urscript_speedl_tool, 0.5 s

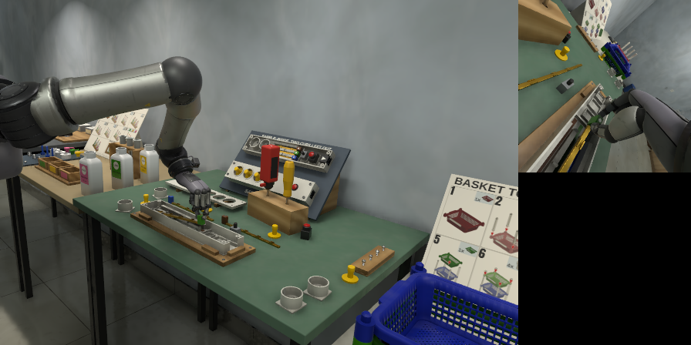R -131 364 912, 9 99 -11, 75 -14 -65, 5, tips 13 27 104, 13 51 105, 6 38 53, -9 36 47. Base. Camera 433, 1 26 97, 100 -5 0

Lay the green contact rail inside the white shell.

speedl(in_tool([0.001, -0.008, 0.033, 0.16, 0.00, 0.00]), a=5)
rq_move(255)
set_thumb([0.000, 0.000, 0.000])
set_index([0.000, 0.000, 0.000])
set_middle([0.000, 0.000, 0.000])
set_ring([0.000, 0.000, 0.000])
set_base([0.000, 0.000, 0.000])
